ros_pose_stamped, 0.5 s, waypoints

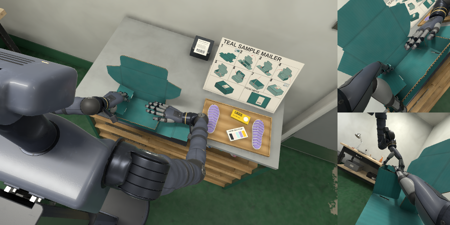R 428 -156 838, -16 62 -77, 5 78 62, 28, tips 56 105 71, 26 143 98, 4 153 102, -18 145 97, -40 122 87. L 397 36 898, 11 -4 -99, -95 29 -12, 96, tips 15 14 122, 21 -104 125, 4 -109 125, -12 -107 121, -28 -104 102. Base. Camera -39 -268 1856, 46 7 -88, 32 -94 10
right_pose: {position: {x: 0.4284, y: -0.1557, z: 0.8377}, orientation: {x: 0.002, y: -0.940, z: -0.331, w: 0.083}}
right_gripper: {position: 0.0275}
right_thumb: {thumb_x: 0.0563, thumb_y: 0.1055, thumb_z: 0.0706}
right_index: {index_x: 0.0263, index_y: 0.1425, index_z: 0.0985}
right_middle: {middle_x: 0.0041, middle_y: 0.1534, middle_z: 0.1022}
right_ring: {ring_x: -0.0178, ring_y: 0.1446, ring_z: 0.0970}
right_little: {little_x: -0.0400, little_y: 0.1217, little_z: 0.0869}
left_pose: {position: {x: 0.3973, y: 0.0357, z: 0.8984}, orientation: {x: -0.595, y: 0.802, z: -0.049, w: 0.032}}
left_gripper: {position: 0.0960}
left_thumb: {thumb_x: 0.0153, thumb_y: 0.0141, thumb_z: 0.1223}
left_index: {index_x: 0.0210, index_y: -0.1043, index_z: 0.1247}
left_middle: {middle_x: 0.0043, middle_y: -0.1085, middle_z: 0.1252}
left_ring: {ring_x: -0.0123, ring_y: -0.1075, ring_z: 0.1215}
left_little: {little_x: -0.0280, little_y: -0.1044, little_z: 0.1022}
base: {forward: 0.0000, left: 0.0000, turn_left: 0.000}

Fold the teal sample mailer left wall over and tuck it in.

right_pose: {position: {x: 0.4302, y: -0.1555, z: 0.8245}, orientation: {x: 0.001, y: -0.940, z: -0.329, w: 0.087}}
right_gripper: {position: 0.0302}
right_thumb: {thumb_x: 0.0552, thumb_y: 0.1031, thumb_z: 0.0770}
right_index: {index_x: 0.0265, index_y: 0.1438, index_z: 0.0961}
right_middle: {middle_x: 0.0042, middle_y: 0.1535, middle_z: 0.1021}
right_ring: {ring_x: -0.0174, ring_y: 0.1450, ring_z: 0.0974}
right_little: {little_x: -0.0420, little_y: 0.1261, little_z: 0.0780}
left_pose: {position: {x: 0.4007, y: 0.0381, z: 0.8895}, orientation: {x: -0.600, y: 0.799, z: -0.034, w: 0.021}}
left_gripper: {position: 0.0897}
left_thumb: {thumb_x: 0.0153, thumb_y: 0.0058, thumb_z: 0.1244}
left_index: {index_x: 0.0210, index_y: -0.1060, index_z: 0.1240}
left_middle: {middle_x: 0.0019, middle_y: -0.0996, middle_z: 0.1272}
left_ring: {ring_x: -0.0134, ring_y: -0.1055, ring_z: 0.1214}
left_little: {little_x: -0.0280, little_y: -0.1039, little_z: 0.1024}
